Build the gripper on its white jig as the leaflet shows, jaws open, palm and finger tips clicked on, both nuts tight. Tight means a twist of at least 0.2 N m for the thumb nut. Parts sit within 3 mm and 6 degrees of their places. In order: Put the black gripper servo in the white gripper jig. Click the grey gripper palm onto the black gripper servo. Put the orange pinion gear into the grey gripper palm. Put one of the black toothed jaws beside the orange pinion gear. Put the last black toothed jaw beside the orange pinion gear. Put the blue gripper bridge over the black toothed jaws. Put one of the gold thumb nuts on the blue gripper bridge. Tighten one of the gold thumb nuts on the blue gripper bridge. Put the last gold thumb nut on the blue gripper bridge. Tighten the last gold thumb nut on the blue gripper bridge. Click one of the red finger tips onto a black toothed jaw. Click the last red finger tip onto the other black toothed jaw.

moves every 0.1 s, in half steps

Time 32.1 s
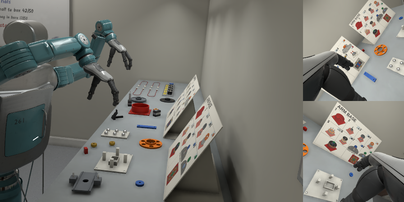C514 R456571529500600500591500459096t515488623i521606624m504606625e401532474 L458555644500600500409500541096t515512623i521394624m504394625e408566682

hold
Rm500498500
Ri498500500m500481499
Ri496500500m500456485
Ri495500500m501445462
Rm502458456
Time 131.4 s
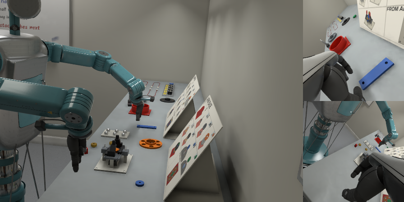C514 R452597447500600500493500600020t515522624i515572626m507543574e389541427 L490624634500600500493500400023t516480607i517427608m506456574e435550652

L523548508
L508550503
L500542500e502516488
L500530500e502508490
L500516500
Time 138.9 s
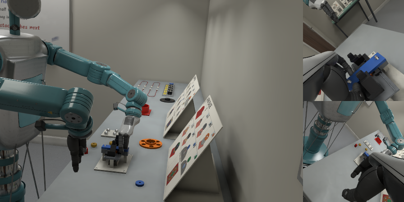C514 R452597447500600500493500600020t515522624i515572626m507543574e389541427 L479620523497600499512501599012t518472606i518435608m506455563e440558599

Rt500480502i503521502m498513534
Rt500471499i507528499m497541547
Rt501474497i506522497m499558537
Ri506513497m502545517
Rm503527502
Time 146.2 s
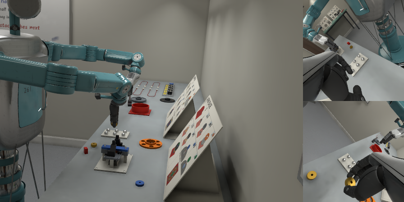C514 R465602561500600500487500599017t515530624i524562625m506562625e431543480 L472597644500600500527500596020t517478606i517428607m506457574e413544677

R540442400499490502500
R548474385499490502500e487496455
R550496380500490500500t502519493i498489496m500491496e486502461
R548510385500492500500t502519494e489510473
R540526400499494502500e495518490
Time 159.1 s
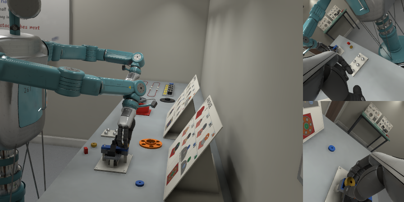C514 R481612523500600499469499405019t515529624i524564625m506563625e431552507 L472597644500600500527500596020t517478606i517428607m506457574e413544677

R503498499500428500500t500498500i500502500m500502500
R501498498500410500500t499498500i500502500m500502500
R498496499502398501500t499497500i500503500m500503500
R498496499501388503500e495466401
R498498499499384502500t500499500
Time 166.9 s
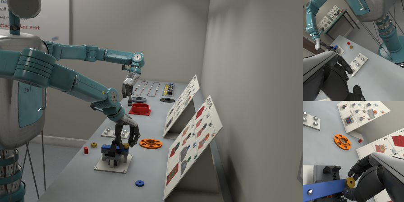C514 R481612523500600500578500563027t515525624i524567625m507568625e421534456 L472597644500600500527500596020t517478606i517428607m506457574e413544677

R500500500500506500500i500495500
R497500501500510500500i500496500m500495500
R497500501499536502500t500499500i500501500m499500500
R498500499499566502500t501514496i499494498m499494497
R500500500500586500500t503528489i498487495m499487493
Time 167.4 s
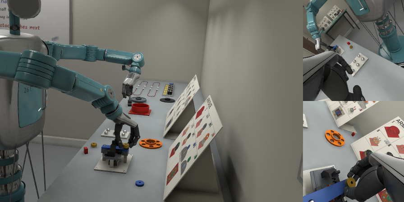C514 R481612523499600500592501540020t515529624i524563625m506565625e422536457 L472597644500600500527500596020t517478606i517428607m506457574e413544677

R500500500499594497500t504537483i497482493m499481491
R502500501499598497500t504534484m499481491e528520557
R502498501499600497500t503534484i497483493m499480491
R500498500498602499500e530516581
R501500498500602500500t503532485i498484494
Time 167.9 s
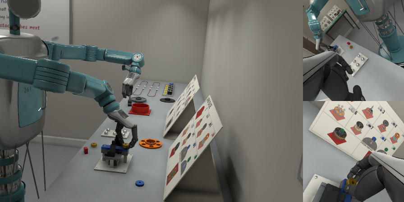C514 R481612523500600500588500453014t516533623i523560624m503564625e429542472 L472597644500600500527500596020t517478606i517428607m506457574e413544677

R499500497498600499500t502530486i498485494m502481491
R498500499498600499500t501528488i498487495m502483492e514524584
R498502499498600499500t500526490i497489496m502484493
R499500502500598500500t500523491i497490497m501485494
R497500501500592500500t500521492i498491497m501487494
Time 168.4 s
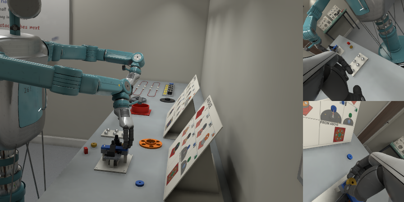C514 R481612523500600500515500401015t516532623i524560624m505564625e432549494 L472597644500600500527500596020t517478606i517428607m506457574e413544677

R497502501500584500500t500519493i499492497m501488495
R497502501500572500500t499516495i499493498m500489496
R497502501500544500500m500488495
R497502501500516500500t499517494m500487495
Rt499518494
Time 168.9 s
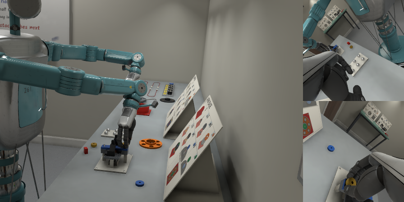C514 R481612523500600500464500407016t516531623i524560625m506564625e430552509 L472597644500600500527500596020t517478606i517428607m506457574e413544677

Rt500520493i498492497
R500500500500500500500m499487494
hold
hold
hold
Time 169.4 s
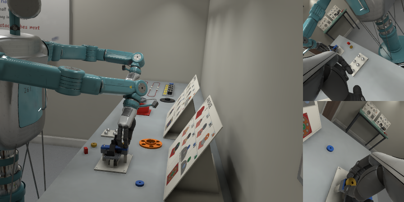C514 R481612523500600500463500407016t516531623i524560624m507564625e430552509 L472597644500600500527500596020t517478606i517428607m506457574e413544677

R500500500500500500500
hold
hold
hold
hold
R499502502500492500500t500510497i499497499m500494498
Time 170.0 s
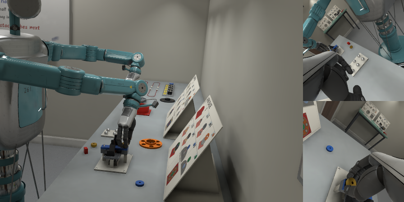C514 R481611523500600499462499407016t516531623i524560624m507564625e430551510 L472597644500600500527500596020t517478606i517428607m506457574e413544677

R499504504500482500500t500499500i500501500m500500501
R501504503502454501500m500501500
R502502501502426501500t499498500i500501500m500502500
R500500500502408501500t499499500i500501500m500502499
R500498500500396500500t499498500i500502500m500503500e502472405
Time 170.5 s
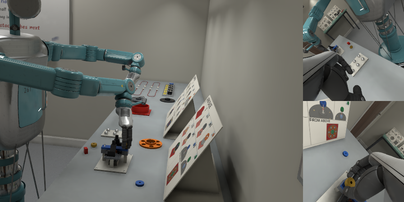C514 R481612523500600500519500402022t516528624i525564625m507567625e432551495 L472597644500600500527500596020t517478606i517428607m506457574e413544677

R500496500500388500500m500502500
R499498497501384503500i499501499
R499500497501384503500e481470400
R498500499502384501500
R500500500502384501500e466476407
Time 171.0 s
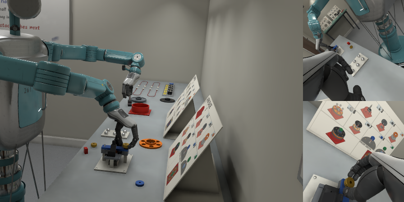C514 R481612523500600499595500469025t516527624i524565624m507568625e428543470 L472597644500600500527500596020t517478606i517428607m506457574e413544677

R501502498502384501500
R501502498502390501500i501499501e466482435
R501502498502406501500e478472460
R503502499502422501500
R504500499502434501500t500501500
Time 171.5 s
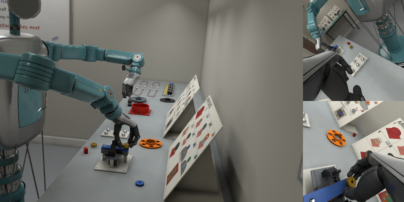C514 R480612523500600499584501554025t516526624i525565625m507568625e421537456 L472597644500600500527500596020t517478606i517428607m506457574e413544677

R504498499503460499500i499499499e500484500
hold
R503500499
hold
Ri500500501m500497500
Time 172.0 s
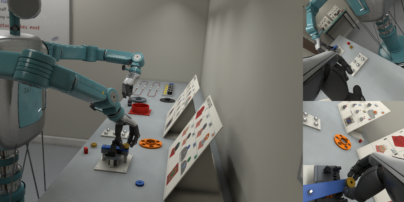C514 R481612523500600500578500563024t516527624i524565624m507568625e421535455 L472597644500600500527500596020t517478606i517428607m506457574e413544677

R500500500500502500500t499503501i500498501m500495500
R501500498500504500500m500494500
R501500498500504500500t500504500i499497500
R500502500499510502500t501513496i498493498m499493497
R498502499499538502500t503527490i498487496m499488494e500516500
